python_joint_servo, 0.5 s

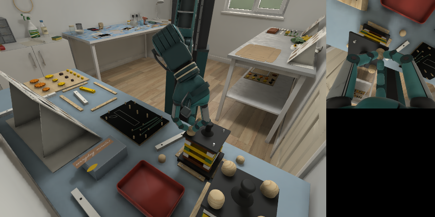R joints 1 20 97 39 -94 134, 507 80 169, -5 11 -99, -53 -85 -7, 15, tips 0 -15 152, 14 8 153, -14 8 152. Torso joints 798. Base. Camera 900 75 501, -80 -17 -58, -23 97 3
arm.servo_j([0.012, 0.357, 1.687, 0.687, -1.637, 2.346])
arm.gripper.move(0.015)
arm.move_thumb(0.000, -0.015, 0.152)
arm.move_index(0.014, 0.008, 0.153)
arm.move_middle(-0.014, 0.008, 0.152)
torso.move(0.798)
base.move(0.000, 0.000, 0.000)

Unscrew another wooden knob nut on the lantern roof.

arm.servo_j([-0.075, 0.276, 1.795, 0.304, -1.424, 2.916])
arm.move_index(0.013, 0.008, 0.152)
arm.move_middle(-0.014, 0.008, 0.153)
